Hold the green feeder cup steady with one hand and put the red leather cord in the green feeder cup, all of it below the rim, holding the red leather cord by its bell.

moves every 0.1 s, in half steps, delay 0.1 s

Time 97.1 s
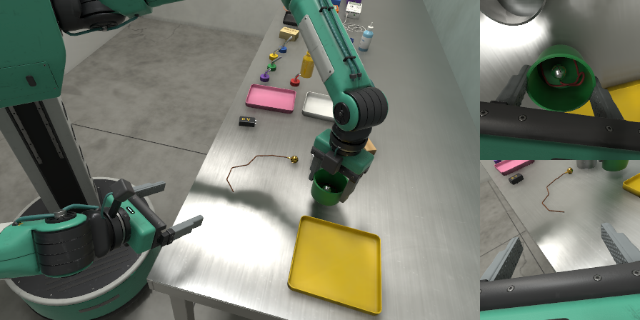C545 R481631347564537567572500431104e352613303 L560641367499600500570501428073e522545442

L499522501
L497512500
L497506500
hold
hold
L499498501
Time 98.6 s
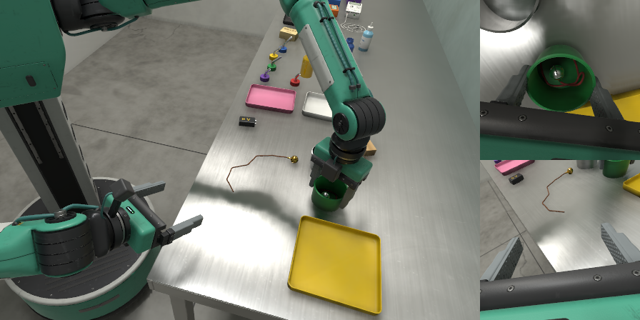C545 R481630347564537567572500431104e352613303 L561645366500600500570500428073e522547440

L496500502
hold
hold
hold
L497492503
L497482503
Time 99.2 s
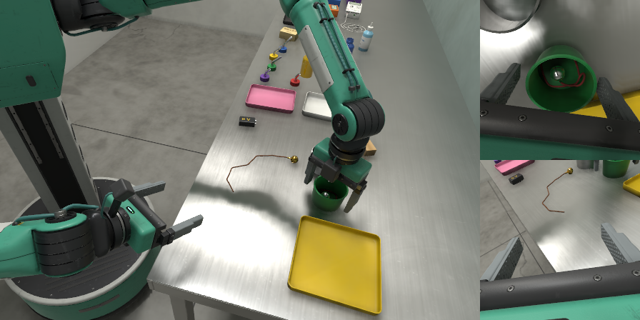C545 R481630347564537567572500431104e352613303 L561646366500600500570500428100e522547440

L497470500
L497448500
L497426500
L496416502
L496420502
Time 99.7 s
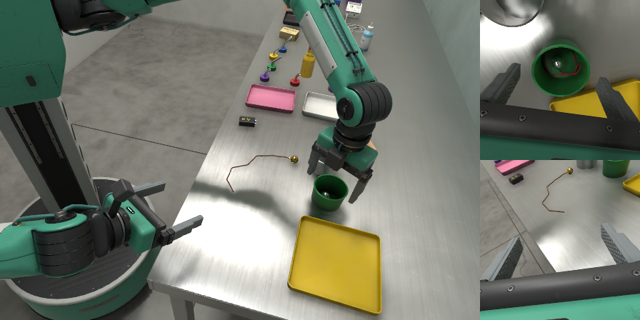C545 R481631347564537567572500431104e352613303 L561635366500600500570500428100e521544444

L497436500
L497452500
L499470501
L499484501
hold
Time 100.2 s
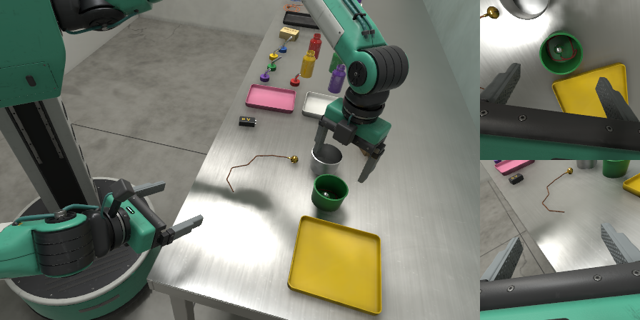C545 R481631347564537567572500431104e352613303 L561620367500600500570500428100e520539447

hold
hold
hold
hold
hold
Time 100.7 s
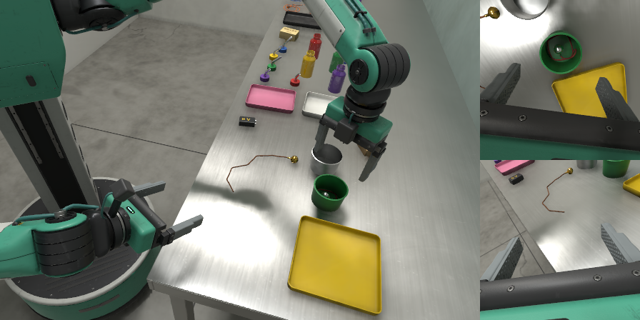C545 R481630347564537567572500431104e352613303 L561620367500600500570500428100e520539447

hold
hold
hold
hold
hold
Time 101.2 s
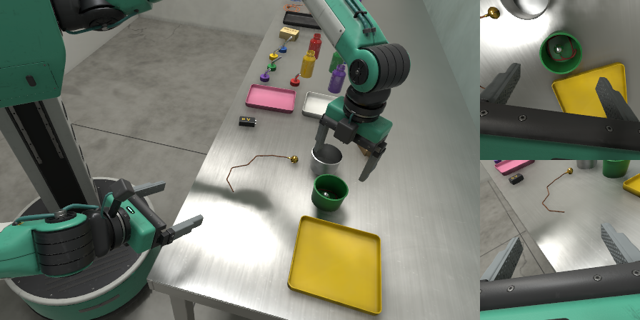C545 R481630347564537567572500431104e352613303 L561620367500600500570500428100e520539447

done
